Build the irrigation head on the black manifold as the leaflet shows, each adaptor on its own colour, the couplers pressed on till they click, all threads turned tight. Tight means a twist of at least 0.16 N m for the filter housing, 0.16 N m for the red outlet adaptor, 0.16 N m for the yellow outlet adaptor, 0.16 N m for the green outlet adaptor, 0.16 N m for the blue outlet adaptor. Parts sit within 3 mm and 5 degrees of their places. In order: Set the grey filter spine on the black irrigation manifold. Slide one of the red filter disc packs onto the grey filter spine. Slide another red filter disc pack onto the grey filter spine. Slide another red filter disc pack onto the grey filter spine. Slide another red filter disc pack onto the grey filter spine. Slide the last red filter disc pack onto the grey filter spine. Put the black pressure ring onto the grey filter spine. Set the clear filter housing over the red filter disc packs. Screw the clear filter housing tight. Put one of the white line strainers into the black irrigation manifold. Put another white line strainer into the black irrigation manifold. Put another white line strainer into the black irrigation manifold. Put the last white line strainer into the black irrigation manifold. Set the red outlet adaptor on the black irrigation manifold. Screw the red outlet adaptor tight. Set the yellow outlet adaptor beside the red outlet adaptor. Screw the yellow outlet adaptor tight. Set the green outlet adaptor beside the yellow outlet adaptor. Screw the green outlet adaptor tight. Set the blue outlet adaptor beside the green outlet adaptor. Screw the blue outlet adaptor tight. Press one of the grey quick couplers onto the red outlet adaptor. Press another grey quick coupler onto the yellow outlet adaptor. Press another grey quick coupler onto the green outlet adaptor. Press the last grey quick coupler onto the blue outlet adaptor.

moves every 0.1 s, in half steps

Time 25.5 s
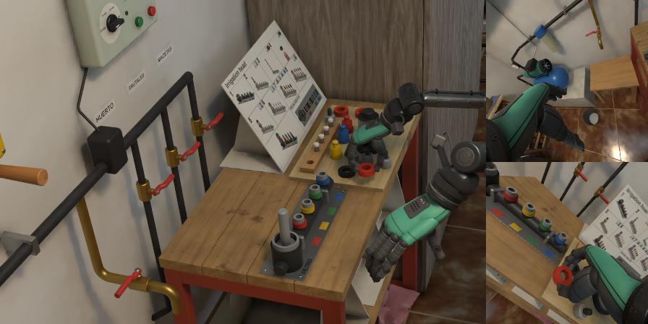C532 R548783676500600500404500528035t515522624i523572625m506571625r490541558l479541553e656748683 L544720512500600500599500515096t515512623i521394624m504394625r487393622l472396602e630690459

R430452414500478500500
R429456412500476500500t500514497r499501499l500501498
R431458412500476500500
R431458412500478500500
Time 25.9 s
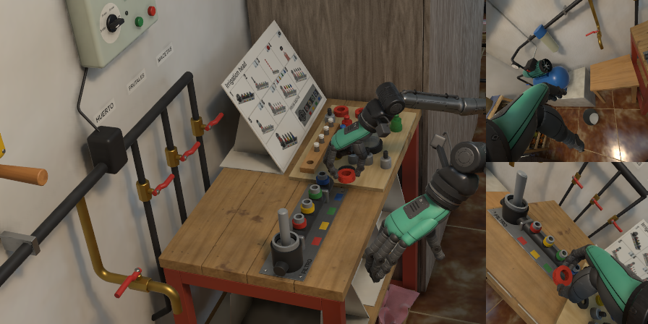C532 R534774658500600500401500512035t515522624i523572625m506571625r490542557l478542551e637750681 L544720512500600500599500515096t515512623i521394624m504394625r487393622l472396602e630690459

R431456412500478500500r500501499
R429456412499478502500
R428456414499478502500
R430456414499478502500
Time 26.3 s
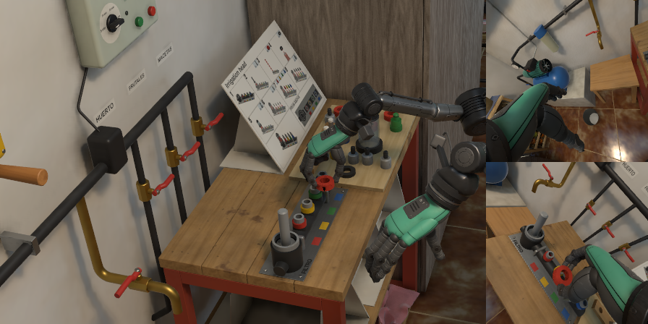C532 R519765640500600500400500496035t514522624i523572625m506571625r490542556l478542550e617748674 L544720512500600500599500515096t515512623i521394624m504394625r487393622l472396602e630690459

R430456414499478502500
R431458412500478500500
R431460412500478500500
R432462415499478502500
